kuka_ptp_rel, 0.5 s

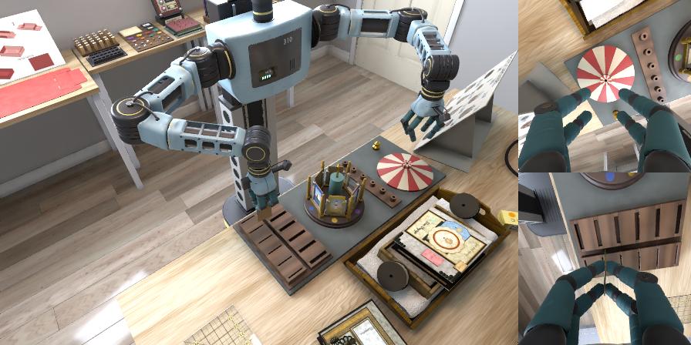R joints 91 68 -101 119 -94 81 -122, 409 -265 143, 0 0 -100, 99 -11 0, 0, tips 19 -5 131, 19 7 131, -19 6 131, -19 -7 130. L joints 85 56 -84 98 -93 92 -72, 495 269 188, 0 0 -100, -40 -92 0, 36, tips 19 26 131, 19 -26 131, -19 -26 131, -19 26 131. Torso joints 685. Base. Camera 932 -556 870, -62 34 -71, 54 84 -7

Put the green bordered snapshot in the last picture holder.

R: PTP_REL {A1 6.02, A2 -19.00, A3 4.38, A4 -6.56, A5 8.34, A6 5.85, A7 42.22}
R: GRIP(0.3)
L: PTP_REL {A1 0.03, A2 0.09, A3 0.02, A4 0.19, A5 0.01, A6 0.03, A7 0.10}
L: GRIP(35.7)
